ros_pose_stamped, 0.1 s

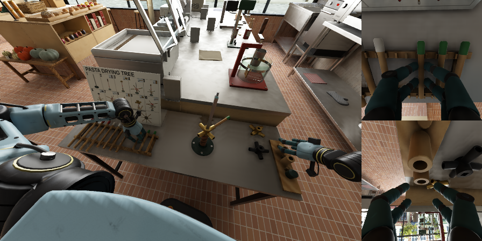R 556 -333 869, 65 23 -72, -34 94 0, 45, tips 18 -31 131, 19 31 131, -19 30 131, -19 -30 131. L 347 365 811, 0 0 -100, 15 -99 0, 7, tips 19 10 132, 19 -13 132, -19 -13 131, -19 11 131. Base. Camera 123 28 1372, 58 24 -78, 37 -93 0
right_pose: {position: {x: 0.5556, y: -0.3334, z: 0.8689}, orientation: {x: -0.158, y: 0.914, z: 0.065, w: 0.369}}
right_gripper: {position: 0.0454}
right_thumb: {thumb_x: 0.0183, thumb_y: -0.0308, thumb_z: 0.1312}
right_index: {index_x: 0.0186, index_y: 0.0308, index_z: 0.1309}
right_middle: {middle_x: -0.0186, middle_y: 0.0304, middle_z: 0.1308}
right_ring: {ring_x: -0.0186, ring_y: -0.0300, ring_z: 0.1310}
left_pose: {position: {x: 0.3471, y: 0.3647, z: 0.8109}, orientation: {x: 0.997, y: 0.075, z: 0.002, w: 0.000}}
left_gripper: {position: 0.0072}
left_thumb: {thumb_x: 0.0187, thumb_y: 0.0104, thumb_z: 0.1316}
left_index: {index_x: 0.0186, index_y: -0.0130, index_z: 0.1315}
left_middle: {middle_x: -0.0186, middle_y: -0.0127, middle_z: 0.1315}
left_ring: {ring_x: -0.0186, ring_y: 0.0113, ring_z: 0.1314}
base: {forward: 0.0000, left: 0.0000, turn_left: 0.000}

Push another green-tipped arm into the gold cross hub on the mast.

right_pose: {position: {x: 0.5555, y: -0.3334, z: 0.8691}, orientation: {x: -0.158, y: 0.914, z: 0.065, w: 0.369}}
right_gripper: {position: 0.0451}
right_thumb: {thumb_x: 0.0183, thumb_y: -0.0311, thumb_z: 0.1308}
right_index: {index_x: 0.0186, index_y: 0.0309, index_z: 0.1313}
right_middle: {middle_x: -0.0186, middle_y: 0.0306, middle_z: 0.1308}
right_ring: {ring_x: -0.0186, ring_y: -0.0300, ring_z: 0.1307}
left_pose: {position: {x: 0.3471, y: 0.3644, z: 0.8244}, orientation: {x: 0.998, y: 0.070, z: 0.001, w: 0.000}}
left_gripper: {position: 0.0000}
left_thumb: {thumb_x: 0.0187, thumb_y: -0.0136, thumb_z: 0.1186}
left_index: {index_x: 0.0186, index_y: 0.0210, index_z: 0.1105}
left_middle: {middle_x: -0.0186, middle_y: 0.0213, middle_z: 0.1105}
left_ring: {ring_x: -0.0186, ring_y: -0.0197, ring_z: 0.1114}
base: {forward: 0.0001, left: 0.0001, turn_left: 0.000}
